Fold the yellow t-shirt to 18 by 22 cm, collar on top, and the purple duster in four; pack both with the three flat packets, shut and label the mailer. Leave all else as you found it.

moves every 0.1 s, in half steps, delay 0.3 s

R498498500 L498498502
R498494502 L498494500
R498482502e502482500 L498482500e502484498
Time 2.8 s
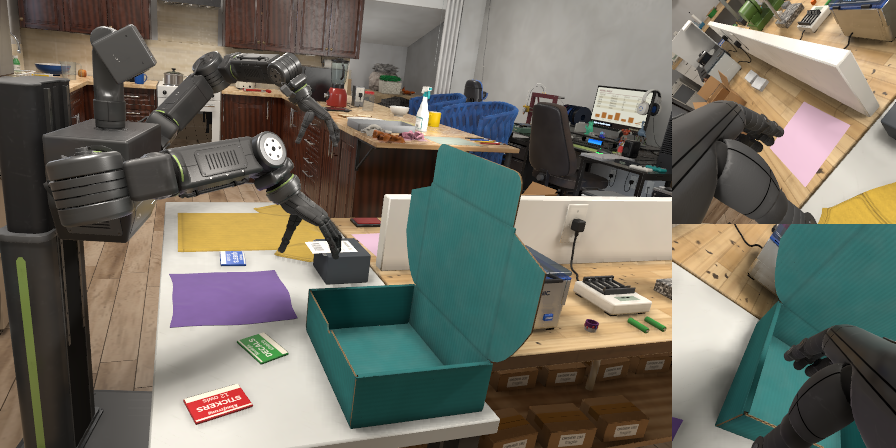C518 R496588475500600500600500509081t513490603i518589604m503590605r489590602l476588586e423550416 L492556591500600500400500491081t513510603i518411604m503410605r489410602l476412586e410519638

R498464502e502466500 L498466500e502466498
R498446500e502450500 L498448502e502452498
R498436500e502444502 L496436501e502446498
R498434500e502442502 L498434502e502444498
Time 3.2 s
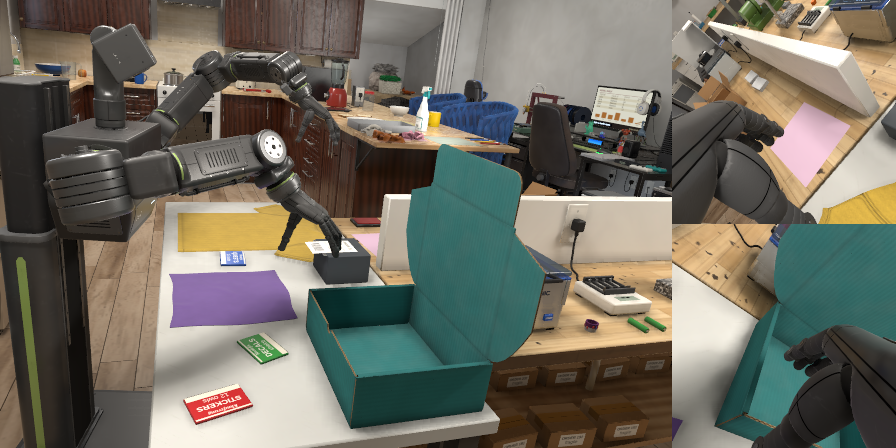C518 R496586476500600500600500509081t513490603i518589604m503590605r489590602l476588586e423547416 L492553591500600500400500491081t513510603i518411604m503410605r489410602l476412586e410517637

R498438502e502442502 L498436502e502444498
R498444502e502444500 L498444500e502444498
R498444502e502444500 L498444500e502444498
R498446500e502444500 L498446500e502444500
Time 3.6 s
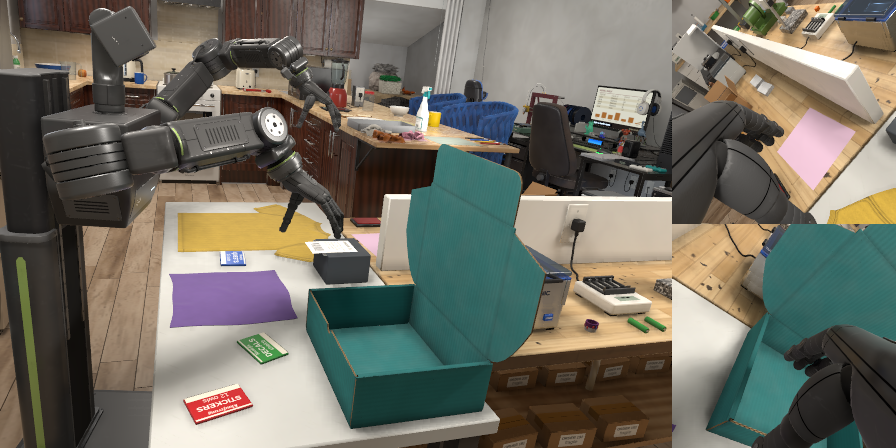C518 R496576475500600500600500509081t513490603i518589604m503590605r489590602l476588586e423541416 L492544591500600500400500491081t513510603i518411604m503410605r489410602l476412586e410511637

R498448500e502444500 L498448502e502444500
R498456500e502448500 L498458502e502448502
Re502464500 L498472502e502464502
R498486502
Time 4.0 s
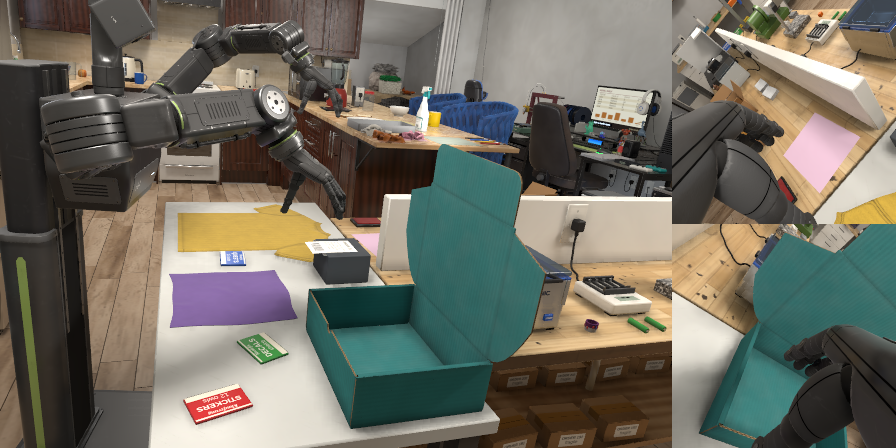C518 R496566475500600500600500509081t513490603i518589604m503590605r489590602l476588586e423529416 L492534591500600500400500491081t513510603i518411604m503410605r489410602l476412586e410499637

R498494502
hold
hold
B499502501
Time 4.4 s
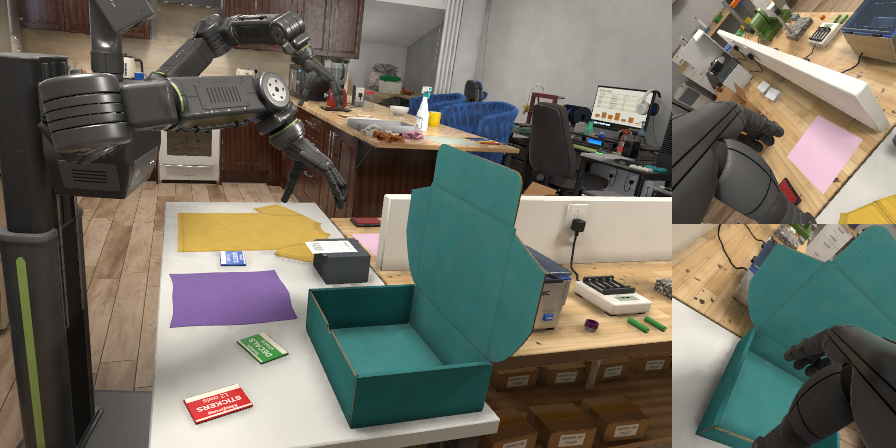C518 R496563475500600500600500509081t513490603i518589604m503590605r489590602l476588586e423525416 L492531591500600500400500491081t513510603i518411604m503410605r489410602l476412586e410495638

B495509505
B488520512
B481531519
B476540525
B472547528
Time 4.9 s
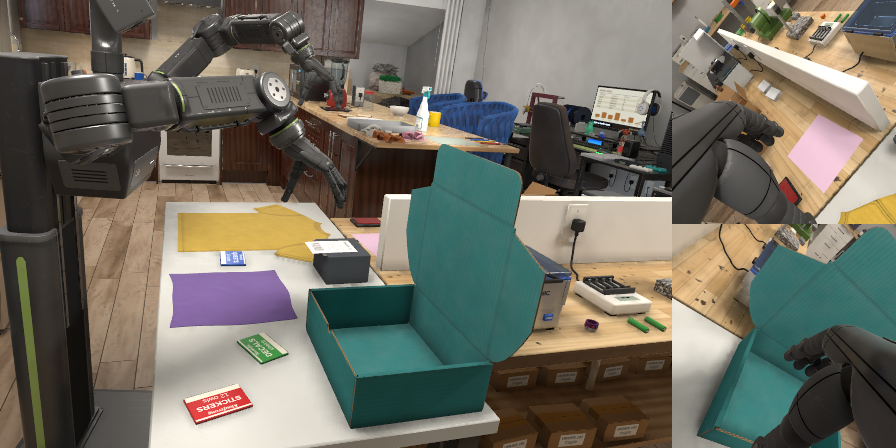C518 R496564477500600500600500509081t513490603i518589604m503590605r489590602l476588586e423525418 L491531592499600500400499491081t513510603i518411604m503410605r489410602l476412586e409494639

B469551530
B468552531
B469549531
B473545528
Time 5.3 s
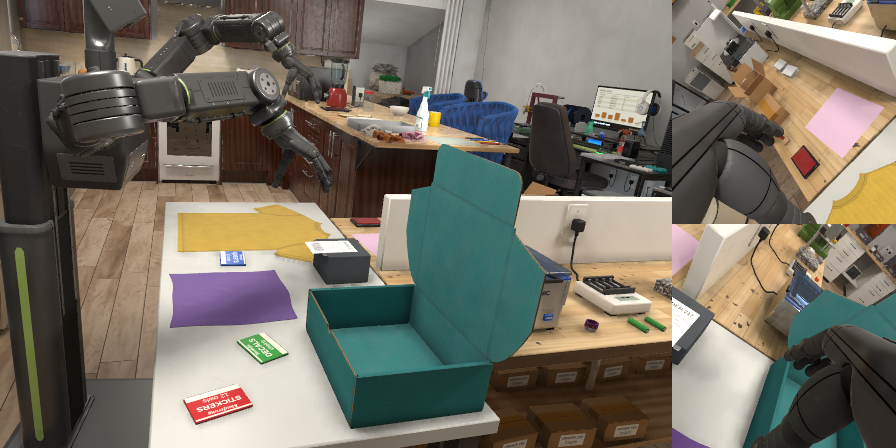C518 R486563507500600500598500518081t513490603i518589604m503590605r489590602l476588586e418524444 L471531622500600500402500483081t513510603i518411604m503410605r489410602l476412586e382495664

B477538523
B483529517
B490517511
B496506504
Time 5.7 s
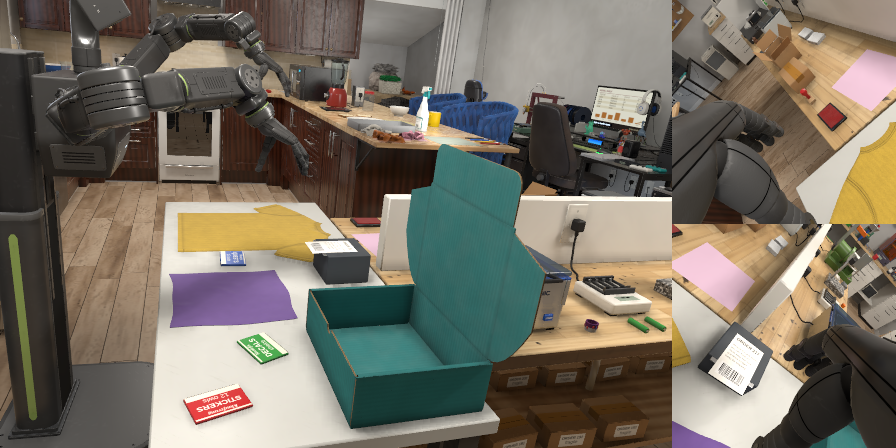C518 R474563535500600500597500525081t513490603i518589604m503590605r489590602l476588586e412525463 L450530648500600500403500475081t513510603i518411604m503410605r489410602l476412586e362494680

hold
hold
hold
hold
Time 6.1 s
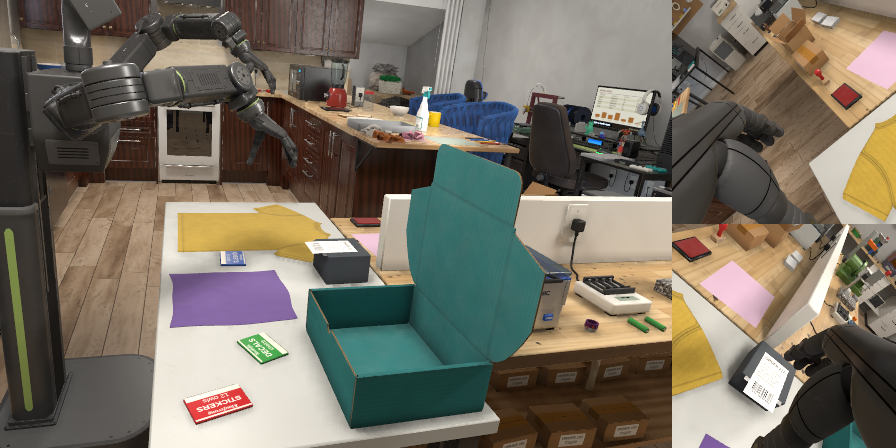C518 R468563547500600500596500529081t513490603i518589604m503590605r489590602l476588586e409525473 L440531660500600500404500471081t513510603i518411604m503410605r489410602l476412586e351494687

hold
hold
hold
hold
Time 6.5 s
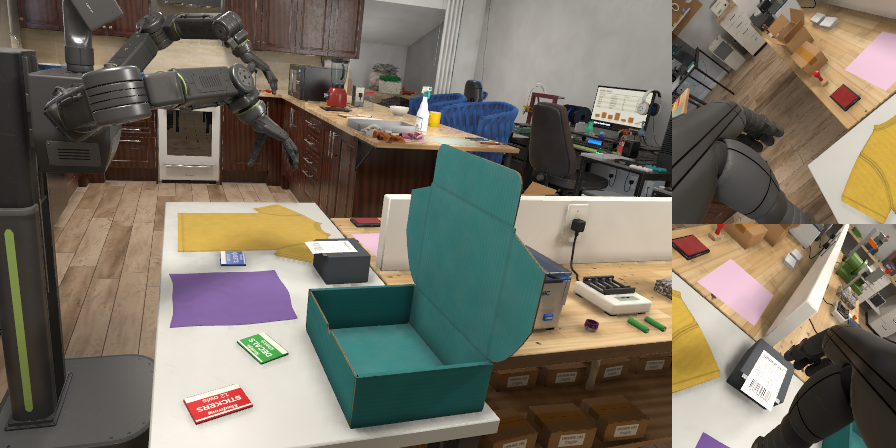C518 R468563546500600500596500529081t513490603i518589604m503590605r489590602l476588586e409525473 L441531659500600500404500471081t513510603i518411604m503410605r489410602l476412586e351494687

hold
hold
R497500506t500501500i500499500r500499500l500499500 L492508488500506500500t500499500i500501500r500501500l500501500
R500502512t500502501i500498501m500497500r500497500l500498501 L487520473500512500500t500498501i500502501m500503500r500503500l500502501
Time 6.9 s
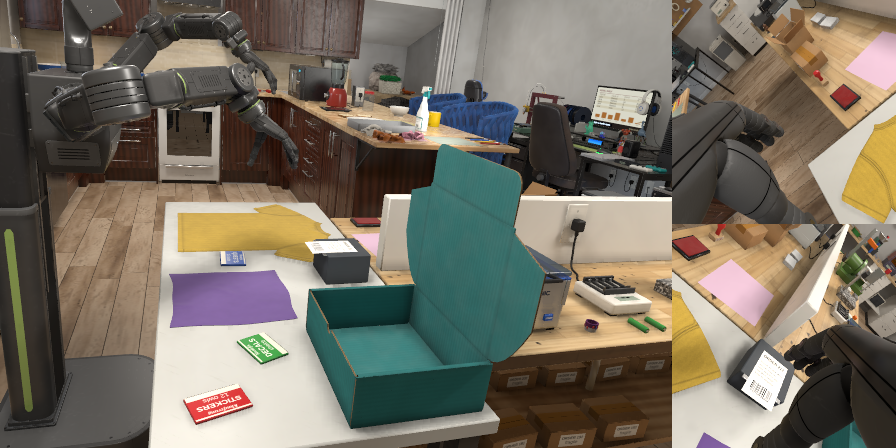C518 R468563546500600500596500529081t513490603i518589604m503590605r489590602l476588586e409525473 L441531658500600500404500471081t513510603i518411604m503410605r489410602l476412586e351494687

R500506520500502500500t500506502i500497501m500498500 L478536453500520500500t500494502i500503501m500502500
R501510525t500504501i500496501m500498500r500498500 L471548438500528500500t500496501i500504501m500502500r500502500
R503514529t500504501i500498501r500497500l500498501 L467556429500532500500t500495501i500503501r500503500l500502501
R502518531500502500500t500511502i500495501m500497500r500496500l500497502 L465560426498534500500t500488502i500506501m500503500r500504500l500503502
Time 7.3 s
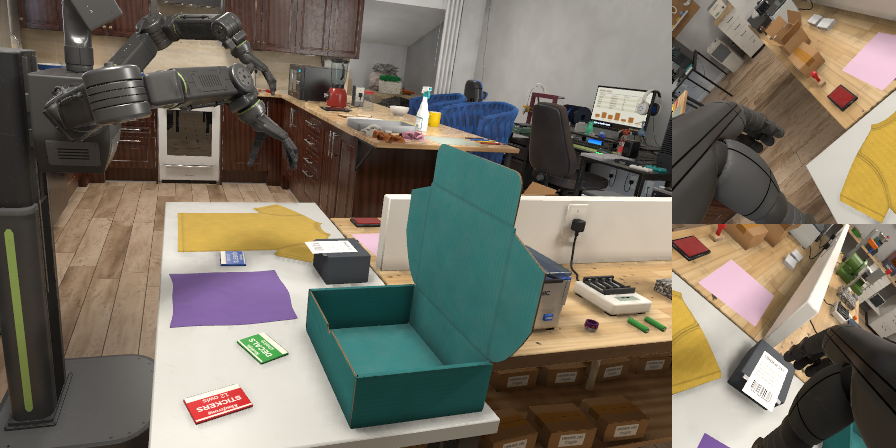C518 R468563547500600500596500529081t513491604i518588605m503588605r490588602l476586586e410524474 L440533656500600500403500475081t513509604i518412605m503412605r490412602l476414586e351495688

R505520529t500501500i500498500m500495500l500499501 L465562424498536500500t500499500i500502500m500505500r500504500l500501501e509510504
R505524529500504500500t500508501i500496501m500498500r500496500l500497502 L468562423498536500500t500493501i500503501m500503500r500504500l500504502
R505526527t501521500i500490502m500494501 L468562423498536500500t500480500i500510502m500506501r500503500
R505528527t500500499i500498499m500496500r500496500 L468564423498536500500t500500499i500502499m500504500r500504500
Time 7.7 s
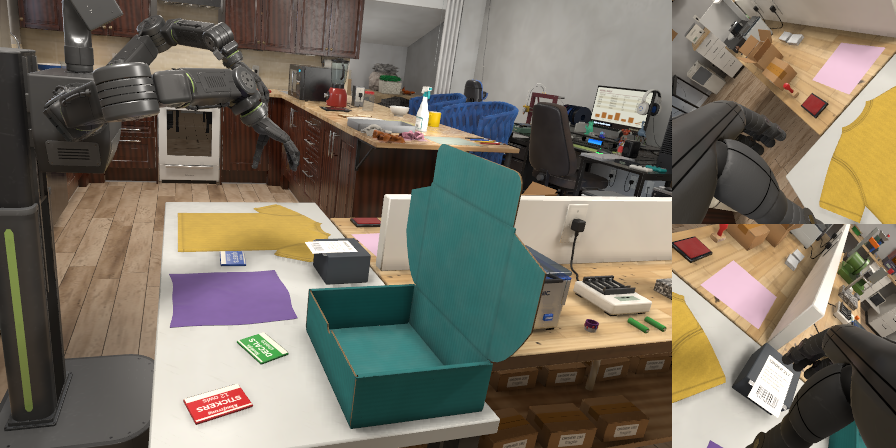C518 R469566552500600500596500528073t513499606i518583606m503586605r490584602l476584588e413523477 L435542645500600500400500492071t513500606i518418606m503414605r490416602l476416588e351497689

R507530528500502498500t500496499m500495500r500497500l501497501 L469564425500536500500t500504498i500498498m500505500
R507532526500502498500t499491498i500504498m500496499r500496500l501496502 L469566427500534502500t500509499i500495498m500504500r500504500l500503502
R508534524i500498499m500496500r500497500 L471566427500534502500t500503499i500501499m500504500r500503500e541508487
R508536524500502500500t500506500i500496501m500498500r500496500l500496502 L471568425498534502500t500492500i500505501m500502500r500504500l501505502e546508484
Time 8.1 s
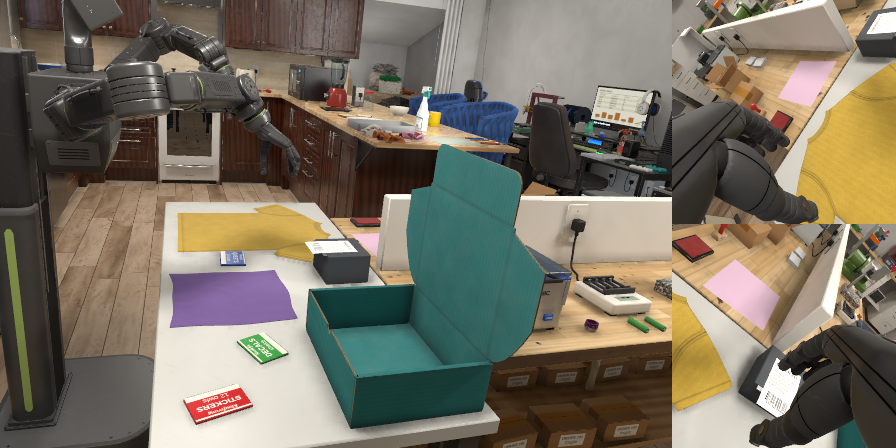C518 R470570556499600500597501526057t513509606i518576607m503580606r490580602l476582589e417523481 L430552632500600500401500513057t513491606i518424607m503420606r490420602l476419589e355499689

R510538522500504500500t500501500i500498500m500498500r500498500 L471568425498536500500t501477498i500512501m500505499r500503500e548510481
R510540522t500504500i500495500m500495500r500496500l500496501 L471568427498536500500t500499500i500503500m500504500r500504500l500503501e555514478
R510540520i500497500 L473568428498536500500t500503500i500501499m500504500l500502500e559518477
R510542520500502498500t500503500i500496500m500495500r500495500l500497500 L473568430498536500500t499507500i500500499m500504500r500504500l500504500
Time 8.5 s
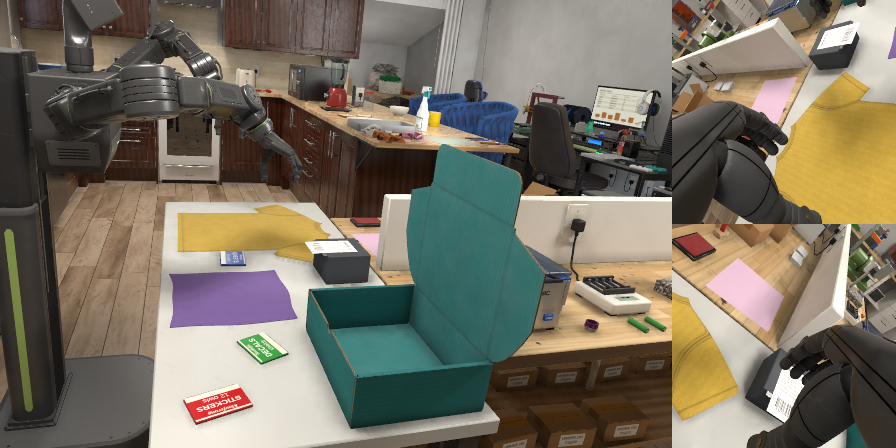C518 R472575560500600500597500525060t512504605i518577605m503576605r490576602l477578591e419523484 L426562621500600500404500529060t513496605i518423605m503424605r490424602l477423591e360500687

R511542518t500504500m500499500l499499499 L474568430498534500500i500503500r500503500
R513544517500504500500t501514499i500492500m500496500r500496500l499499499 L475570428500534500500t500492499m500501500r500504500l500503500
R514544515t500501500i500499500m500498500r500498500l499504499 L475570428500536500500t500499500i500502500m500502500r500502500
R514546515t500502500i500496500m500495500r500496500l499502498 L475570428500536500500t500497500i500504500m500504500r500504500l500503500
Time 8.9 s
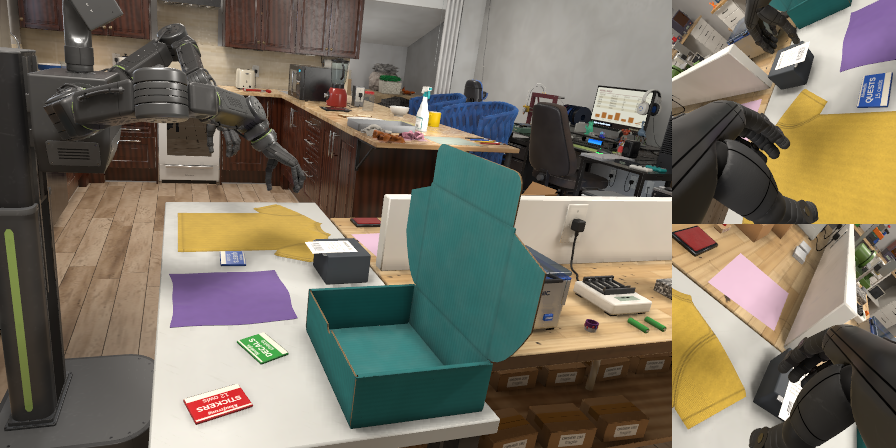C518 R474582563500600500597500523052t512507605i518573606m504572605r490572602l478571593e423525488 L422573609500600500412500548051t513491605i518427605m504429605r490428602l477427592e369502683

R514546513500502498500t500506499i500496499l499500498e518514526 L476570430498536500500t500497500i500502500m500501500
R514548511500504498500t501516497i500491499m500495499 L476570430498534500500t501482497i500508499m500504499
R516550511500504498500t500502500i500498500m500499500l500501499 L478572433498534500500t500498500i500501500m500501500e562550453
R517554509500506500500t500493501i500502500l500499500 L478572433498534500500t500504500i500501500m500502500e561554448
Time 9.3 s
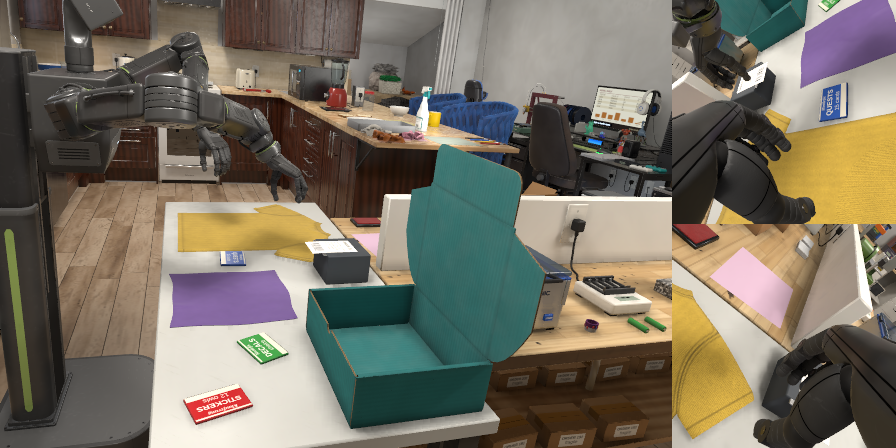C518 R477591566499600500598501522042t513513605i518568606m504568605r490568602l477570593e427528493 L418586596500600501425499567043t513488604i518432606m504432605r490432602l477431592e384510676

R517558509500506500500l500499500 L480574433498536500500
R519562510500508500500i500502500l500499500 L480574433498536500500
R519568510 L482576434500536500500e548578450
R519570510500508498500 L482576435500534500500e542592459
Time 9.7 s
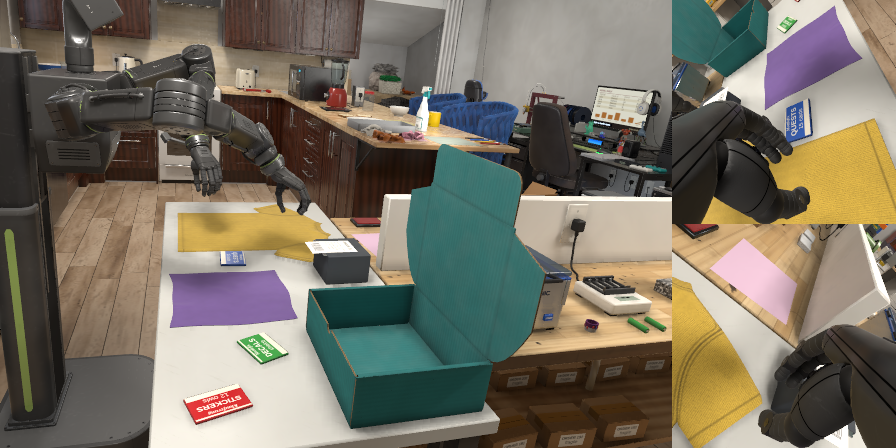C518 R480600568500600500598500519036t513517604i518565605m504565605r490566602l477568592e430531497 L415598585500600500440500580037t513484604i518435605m504434605r490434602l477432592e394518668

R517568509 L485572440500532500500e533600464
R515562507500506498500 L485564448498528500500e524592472
R511552506 L487550459498522500500e515572472
R509536504500504500500e508524520 L489536470498518498500
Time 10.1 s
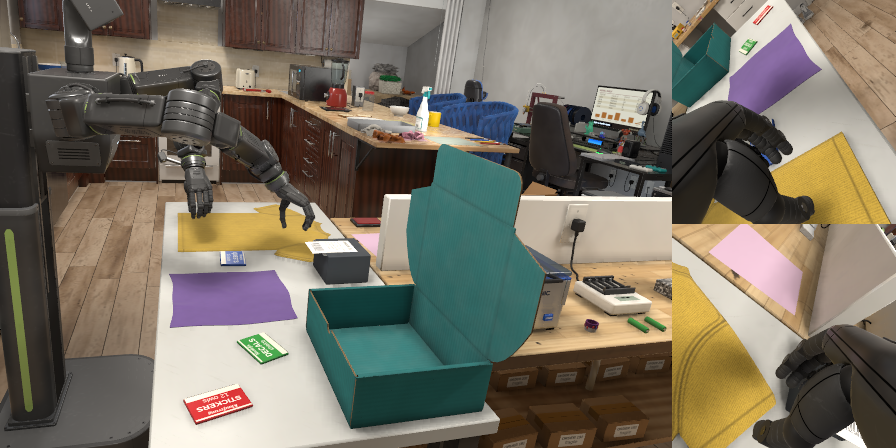C518 R483611569500600500599500515040t513513605i518566605m504566605r490566602l477568592e433537502 L412611574499600500457499590039t513487604i518435605m504435605r490434602l477432592e401532660

R506522503e505510515 L493522480
Re504504511
R498504502
L498500502
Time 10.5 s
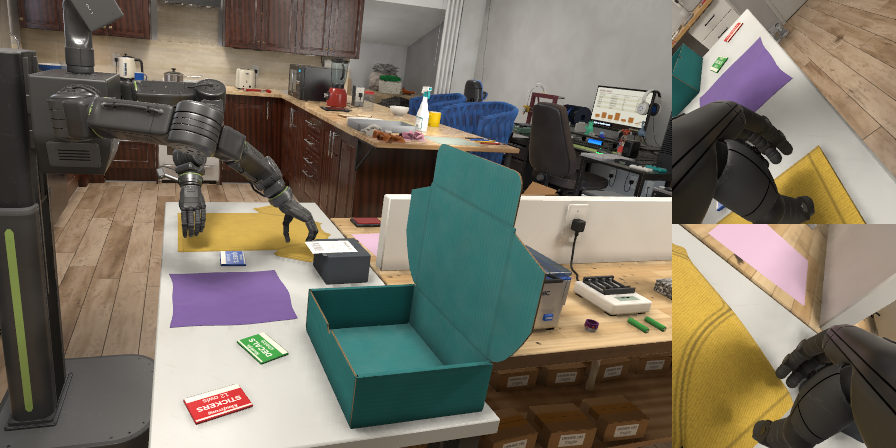C518 R486619570500600500599500513040t513513605i518566605m504566605r490566602l477568592e434541505 L411619567500600500469500595040t513487604i518435605m504435605r490434602l477432592e404541655

hold
hold
hold
hold
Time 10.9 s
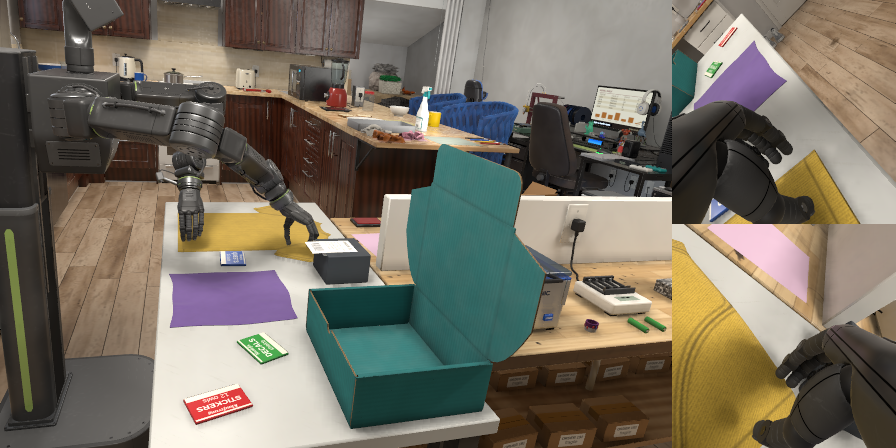C518 R486620570500600500599500512040t513513605i518566605m504566605r490566602l477568592e434541506 L411620566500600500470500596040t513487604i518435605m504435605r490434602l477432592e404542655

R496496501 L495498503
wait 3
R498498502
hold
hold
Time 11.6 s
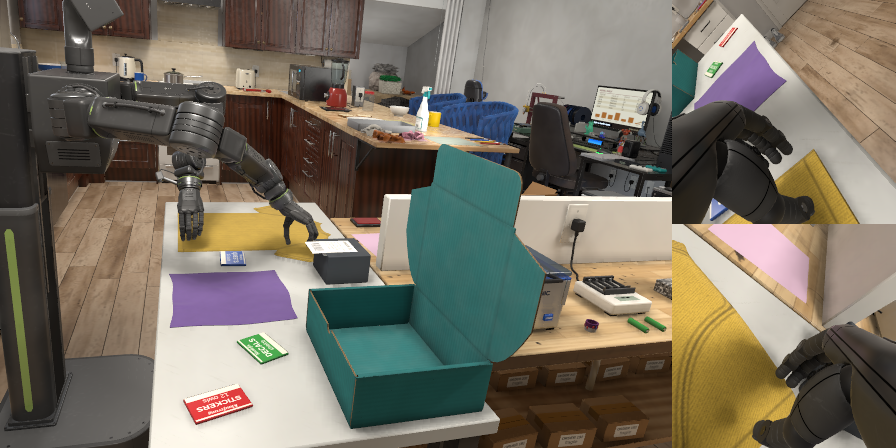C518 R486620570500600500599500512040t513513605i518566605m504566605r490566602l477568592e434541506 L411620567500600500470500596040t513487604i518435605m504435605r490434602l477432592e404542656

R498502502 L498504500
R498508502 L498510500
R498518500 L498520500
R498526500 L498526500
R498530500 L498530500
R498530500 L496530499e498536500
R500524500 L498524500500500500500e497534504
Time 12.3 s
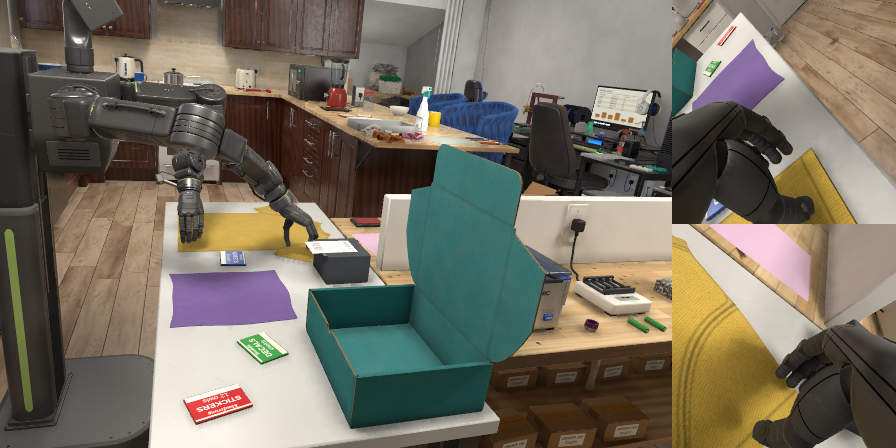C518 R486622570500600500599500512040t513513605i518566605m504566605r490566602l477568592e434543506 L411623566500600500470500596040t513487604i518435605m504435605r490434602l477432592e404544655

R500516502 L498518500e494536509
R498510502
hold
hold
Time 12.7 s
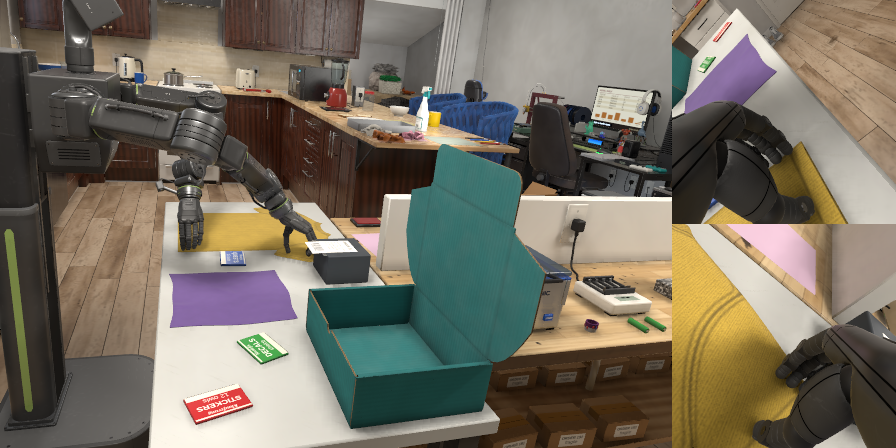C518 R486627570500600500599500512040t513513605i518566605m504566605r490566602l477568592e435545507 L411627566500600500470500596040t513487604i518435605m504435605r490434602l477432592e403550656

hold
Lt500500501
Rt500502500i500498500m500498500r500498500l500498500 Lt500498501i500502500m500502501r500502500l500502500
Rt500512498i500495499r500494500l500494500 L497502504t501488499i500506499m500503500r500506500l500506500
Rt502524494i500488498m500494499 L497502506t502475494i500514498m500507499r500506500l500506500
Rt504537486i500481495m500490497r500495500l500495500 L497502506t504461484i500521494m500511496r500506500l500506500
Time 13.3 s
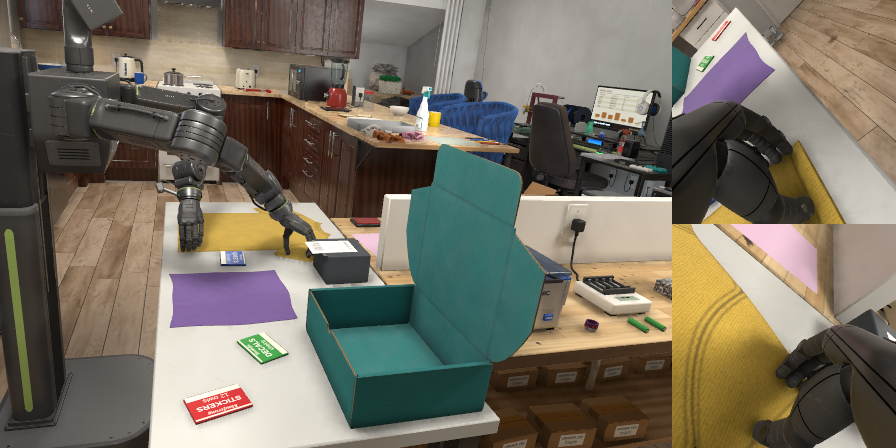C518 R486627570500600500599500512040t513513605i518566605m504566605r490566602l477568592e435546508 L411627566500600500470500596040t513487604i518435605m504435605r490434602l477432592e403551656

Rt504536482i499479494m500487497r500496500l500496500 L497502506t505464481i499521493m500513496r500506500l500506500
Rt503522488i499484495m500489497r500494500l500494500 L495500505t502481491i499513496m500510498r500507500l500507500
Rt501507498i500490498m500493500r500493500l500493500 L495498507t501494498i499509498m500505500r500506500l500506500
Rt498475510i501506503m500505503r500499500l501500500 L495498507t501498501i500508499m500503501r500505500l500505500
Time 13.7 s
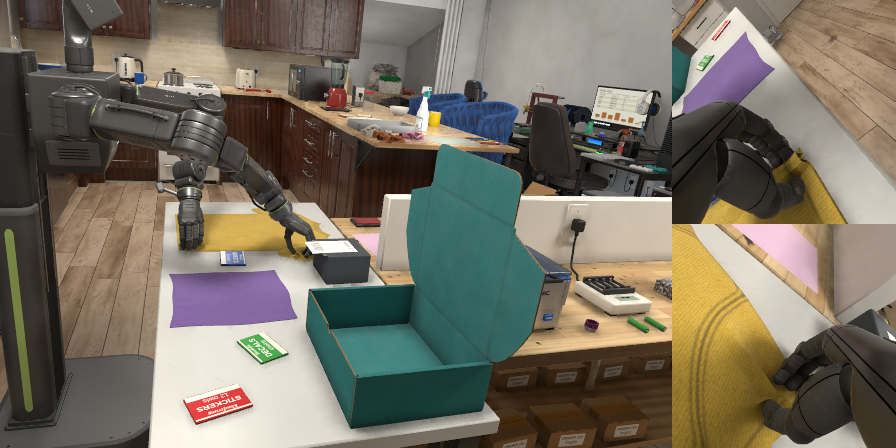C518 R486628570500600500599500512001t515541597i518551602m504558603r490560602l477561592e435546508 L411628567500600500470500596002t514460598i518449603m504444603r490441602l477439592e403552657

Rt498478509i501504502m500505503r499500500l501500500 L497500507t500500501r500504500l500504500
Rm500504502r500501500 L497500507t500501502i500506499r500504500l500504500
Rt499494502i500500501m500499501r500498500l500497500 L497500507t500499500i500507498m500503499r500504500l500504500
Rt500505499i500499500m500500501r500495500l500495500 L497502507t500498500m500503499
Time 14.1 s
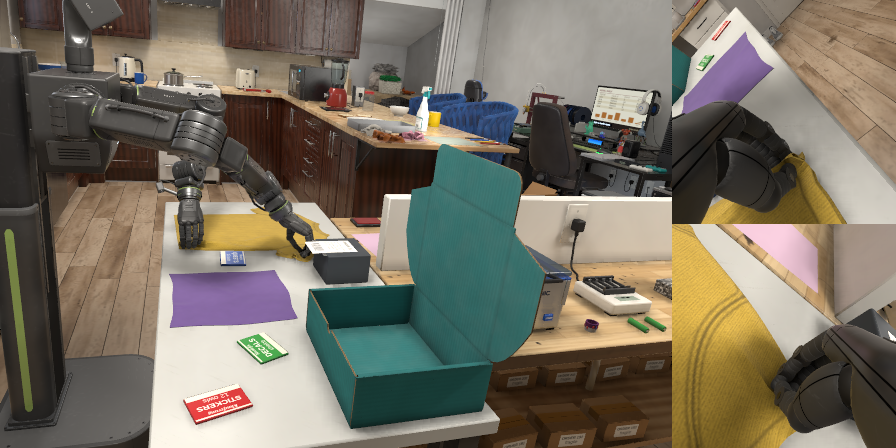C518 R486628570500600500599500512000t515544597i518550604m504551603r490554602l477556592e435546508 L410628568500600500470500596000t514460599i517448604m503447604r490447602l477446592e403552657

Rt502517495i500493498m500498499 L497502507t500494498i500508498m500504499r500502500
Rt504530486i499485494m500493497r500496500l500497500 L497502507t502484492i500514495m500507498
Rt506535478i499480491m500490496l500498500 L497502507t504475484i500520491m501510496r500501500l500501500
Rt504526482m500491496r500498500l500498500 L497502507t504473482i499522490m501510496r500502500
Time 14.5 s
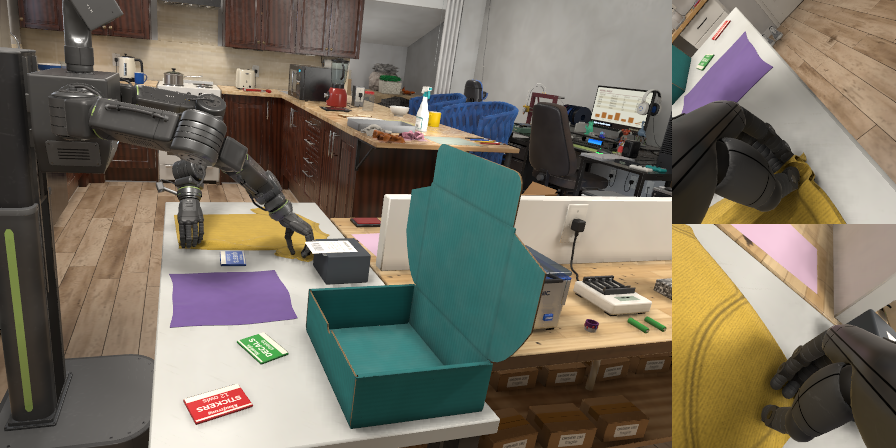C518 R486627570500600500599500512014t513527604i518553605m504554605r490553602l477555592e435546508 L410628569500600500470500596001t514462601i517449605m503448604r490452602l477450592e402551658

Rt505521485i500482491r500498500l500498500 L496502509t504472481m501510496l500502500
Rt505521485m501494498r500498500l500498500 L496502509i502523489m500510495
Rt500489507i502500502m500500503r500495500l500496500 L495502507t504472480i499524488m500511495r500502500l500502500
Rt500490507r500495500l500495500 L495502505t504471480i498525488
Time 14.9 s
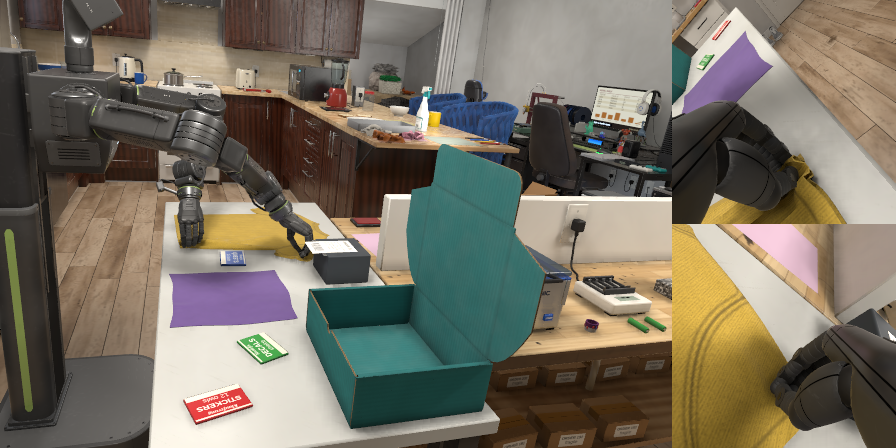C518 R486628570500600500599500512000t513546598i516548604m503547602r489549602l477551592e435546508 L410628569500600500470500596000t513461600i515449605m504450604r490453602l477451592e402551659

R498500500t500492506i502498501m500499502r500494500l500495500 Lm500511495
Rt500498503i500495500m500496501r500494500l500495500 Lm500511495r500501500l500501500
Rt501503500i500495500m500495500r500495500l500495500
Ri500495500m500495500l500496500 Li498526488m501511495r500501500l500501500
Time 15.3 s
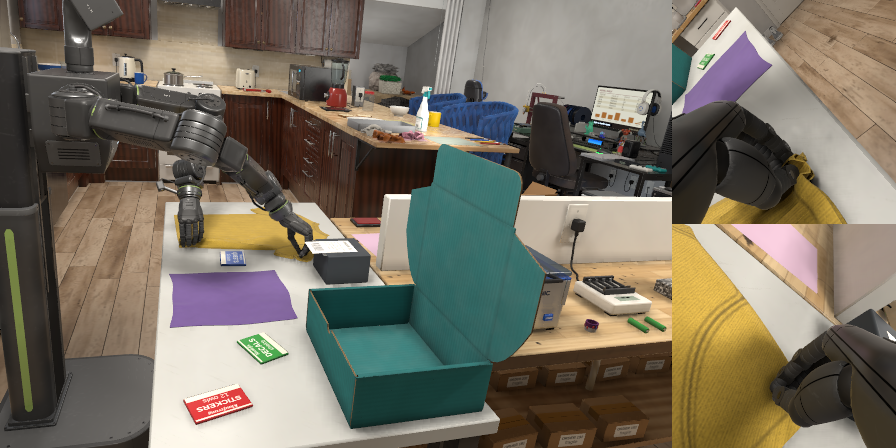C518 R486627570500600500599500512000t512541602i517549605m503547605r489545602l477547592e435546508 L409628571500600500470500596000t515461601i517449605m504451604r490455602l477453592e401551660

Ri500493499m500494500 Lm501511495
Ri500493498
Rt501509497m500497498 Lt504470479m501511495r500501500l500501500
Rt503527488i498486494m501494496
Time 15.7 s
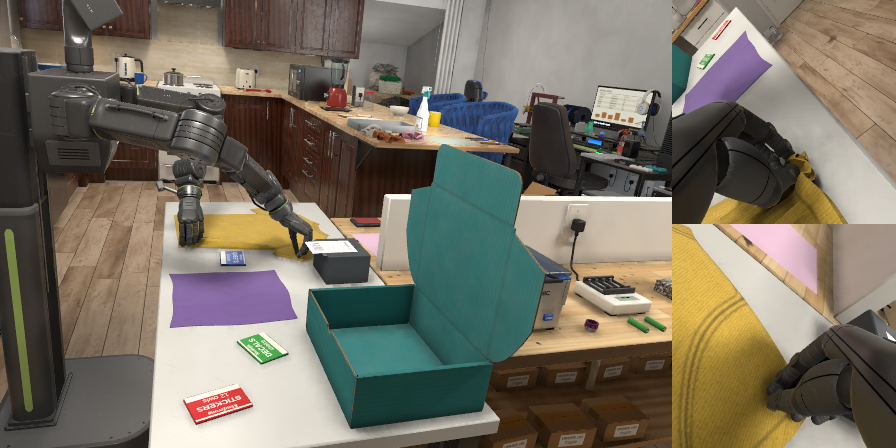C518 R486627570500600500599500512000t512537605i518545606m503543606r489539603l476541592e435546508 L409627571500600500470500596000t515460601i518449606m503452604r490456603l477454592e401551661

Rt506540475i497478488m501490493 Li499527487
Rt507542470i496476486m502488492 Lm501512494
Rt507537473i495479488m501487493 Lr500501500
Ri496479487m501488493 Lt504469478
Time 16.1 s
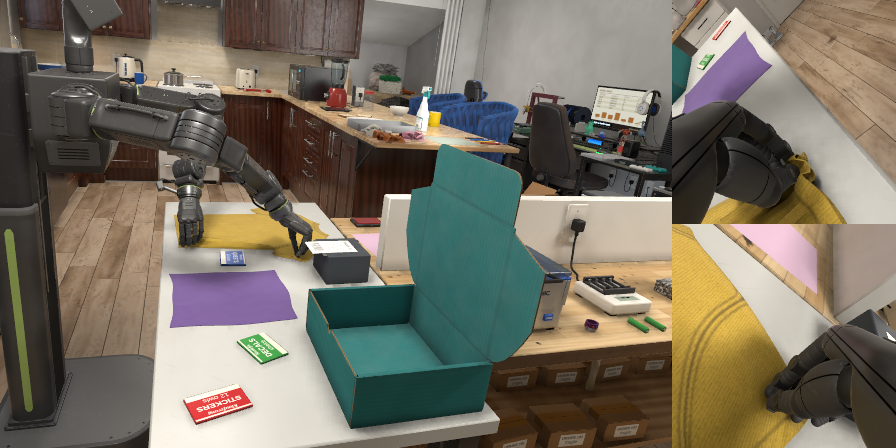C518 R486627570500600500599500512000t512538605i519542606m503541605r489539602l477540592e435546508 L409627571500600499470500596000t515461601i517449606m503452605r490456603l477455592e401551661

Rt508531477
Ll500501500
R498494502t508529477
R497484504i497480488
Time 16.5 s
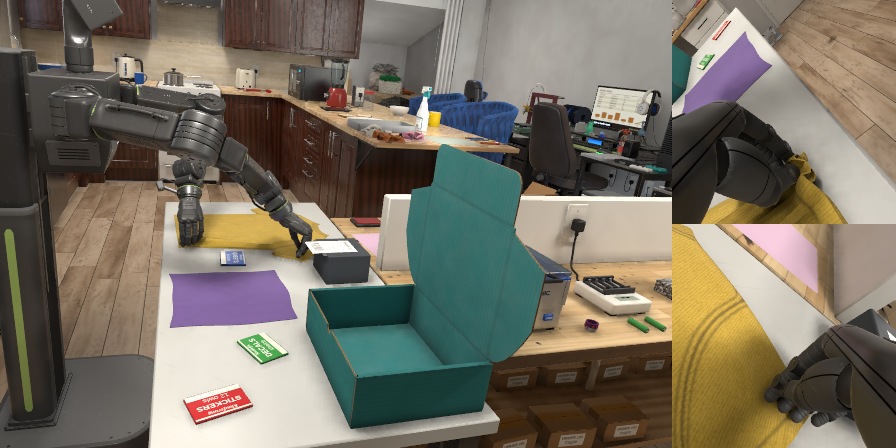C518 R486628570500600500599500512000t511551600i518539604m503540605r489539602l477540592e435546508 L409627571500600499470500596000t515461601i517449606m504452605r490457603l477456592e401551661

R497478507500502498500t507524482i497483490m501491494r500501500l500501500
R498482510500504498500t504508494i498492496m501496497r500503500l499503500
R496490509500506498500t502487503i500503500m500504500r500507500l500506500
R497496507500506498500t501478505i501511502m500507501r500508500l500509500
R497498506500506498500t502482505i501510502m500507501r500507500l501506500
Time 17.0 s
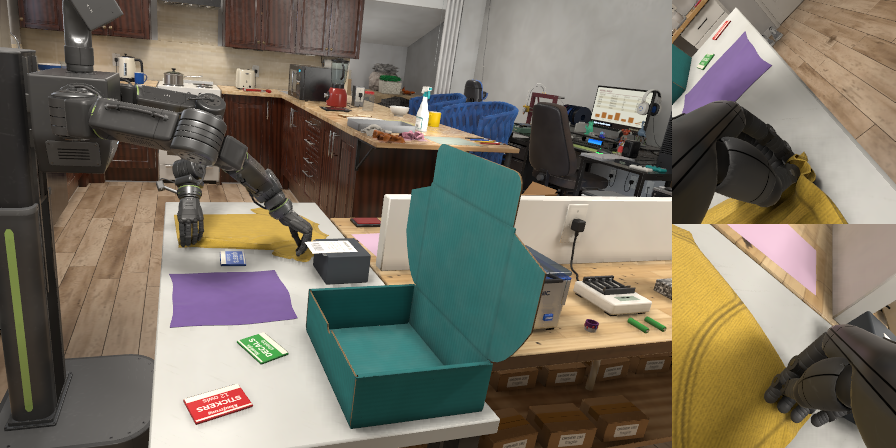C518 R486626571500600500599500512000t511551600i518539604m503540605r489539602l477540592e435545507 L409627571500600500470500596000t515461601i517449606m504452605r490457603l477456592e401551661

R497498506500508498500t501479505i501514503m500509501r500505500l500507500
R497498504500508498500t500480505i502513505m500509502r500504500l500504500
R497498504500508498500t500477505i502516506m499511503r500506500l500505500
R497498504500506498500t499479505i502515506r500504500
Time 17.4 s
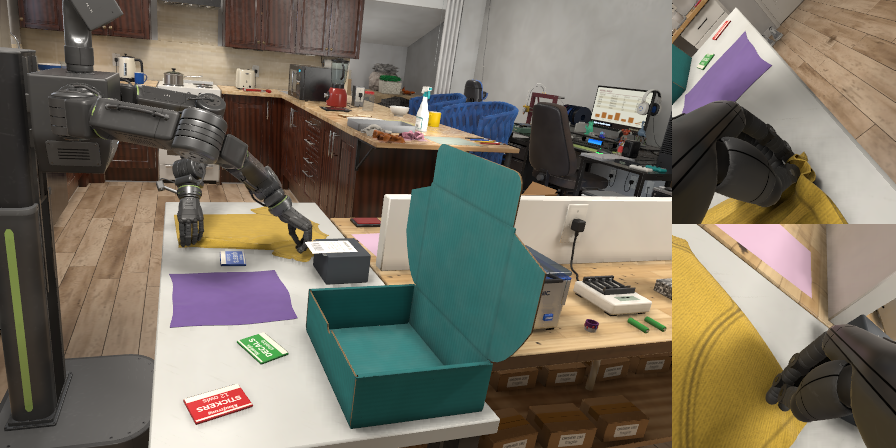C518 R486625572501600500600499509000t512548599i517537602m503541603r489546602l476548592e435545508 L409627571500600500470500596000t515461601i517449606m504452605r490457603l477456592e401551661

R497498504500508498500t499474505i503519506m499512503r500508500l500508500
R497500504t498469505i504524506m500520503r500512500l500511500
R497502504t498466505i504526506m500520502r500512500l499514500
R498506502t500481501i501518501m501515500r500511500l500511500
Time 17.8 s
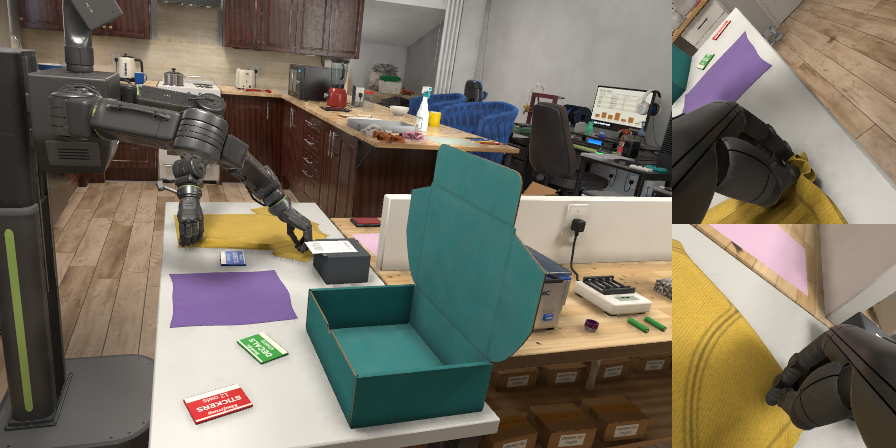C518 R486625572502600500600498504000t511546597i517536601m503543602r489552602l477554592e435545509 L409627571500600500470500596000t515461601i517449606m504452605r490457603l477456592e401551661

R498508500t501491501i499510500l501506500
R498512500
R498512500t501499501i498502499m500501500
R498510502t501500501
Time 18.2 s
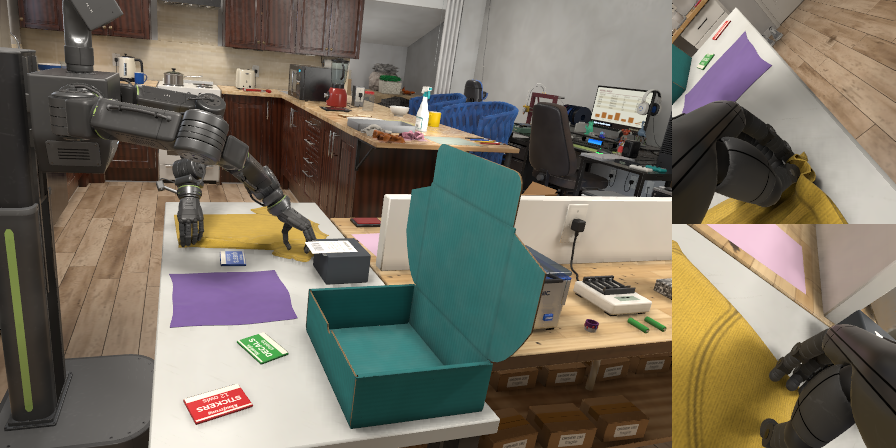C518 R485625573503600500600497502041t510512602i521565607m503566605r489566602l476569592e435546510 L409627571500600500470500596000t515461601i517449606m504452605r490457603l477456592e401551661

R498508502
hold
Rt501500500i499500499
Rt502500501i498500499
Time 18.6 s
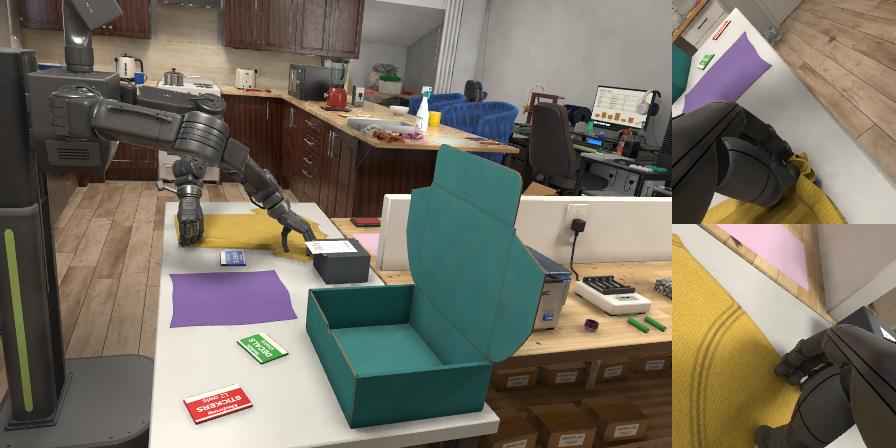C518 R485627573503600500600497502046t511510603i519568606m503569605r489568602l477570592e435547511 L409627571500600500470500596000t515461601i517449606m504452605r490457603l477456592e401551661

hold
Rt503500501
Rt503500501m501499500
Rt502502501i500497500m500497500r500498500l500498500
R496502499t502510499i500495500m500498500r500494500l500495500
R494504501t503525495i500487499m500494499
R492504500t505540485i500480495m500489497r500495500l500495500
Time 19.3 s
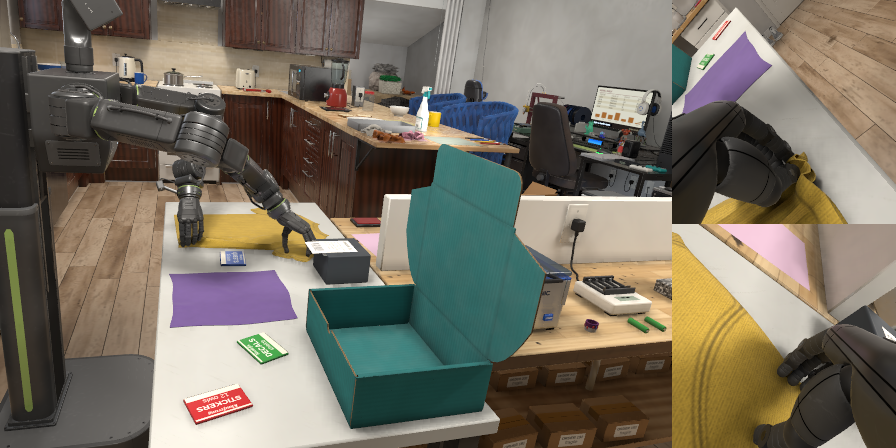C518 R485627573502600500600498502045t511511604i517568605m503568605r489568602l477570592e435547511 L409627571500600500470500596000t515461601i517449606m504452605r490457603l477456592e401551661

R492502500t505539481i500477493m500486496r500495500l500495500
R490500500t503524488m500488498r500492500l500492500
R490498500t501507498i500490498m500494500r500492500l500492500
R490498500t500501501i500492499m500497501r500493500l500493500
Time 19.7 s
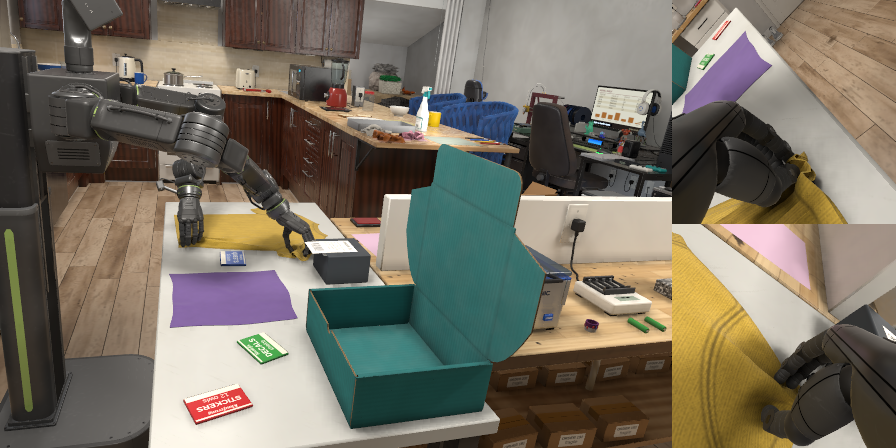C518 R485628573502600500600498502014t514532601i517556604m503562604r489563602l477565592e435547511 L409627571500600499470500596000t515461601i517449606m504452605r490457603l477456592e401551661

R492498500t499499502i500492499m500497500r500495500l500495500
R492500500t499496503i500494499m500498500r500496500l500496500
R490500500t499499502i500493499m500497500r500496500l500497500
R490500500t500502500i500492498m500496500l500497500
